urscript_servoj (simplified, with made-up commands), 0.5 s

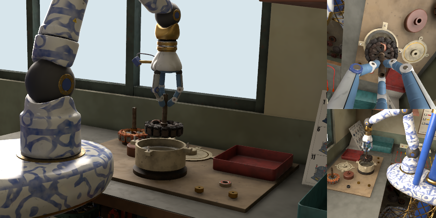R joints -18 15 -8 111 2 55 -1, 457 78 227, 0 0 -100, 98 18 0, 8, tips 0 -12 146, 11 6 146, -9 7 146. Torso joints 557. Base. Camera -406 -1039 473, 60 78 -19, 80 -60 3
servoj([-0.3225, 0.2540, -0.1452, 1.9313, 0.0410, 0.9598, -0.0212])
rq_move(241)
set_thumb([0.000, -0.012, 0.146])
set_index([0.011, 0.006, 0.146])
set_middle([-0.009, 0.007, 0.146])
set_torso([0.557])
set_base([0.000, 0.000, 0.0000])

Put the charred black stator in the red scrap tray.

servoj([-0.2052, 0.4468, -0.1634, 1.6092, 0.0755, 1.0915, -0.1568])
rq_move(212)
set_thumb([0.000, 0.014, 0.130])
set_index([-0.019, -0.011, 0.121])
set_middle([0.020, -0.013, 0.120])
set_base([0.000, 0.000, -0.0001])
